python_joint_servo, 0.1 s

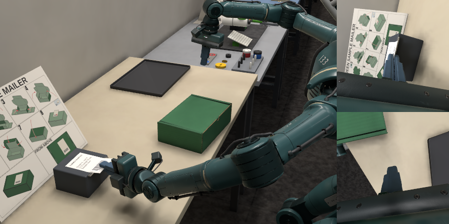R joints 100 33 -90 73 93 -91 -50, 580 -197 185, 12 2 -99, 99 0 12, 0. L joints 85 72 -120 85 -94 -25 98, 603 433 81, 95 -25 -17, -18 -2 -98, 0. Torso joints 332. Base. Camera -5 1198 752, 42 -78 -46, -88 -47 -1
right.servo_j([1.739, 0.573, -1.573, 1.279, 1.616, -1.593, -0.865])
right.gripper.move(0.000)
left.servo_j([1.478, 1.260, -2.089, 1.480, -1.632, -0.440, 1.714])
left.gripper.move(0.000)
torso.move(0.332)
base.move(0.000, 0.000, 0.000)

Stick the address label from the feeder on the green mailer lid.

right.servo_j([1.739, 0.572, -1.573, 1.278, 1.616, -1.593, -0.865])
left.servo_j([1.477, 1.259, -2.090, 1.478, -1.631, -0.439, 1.720])
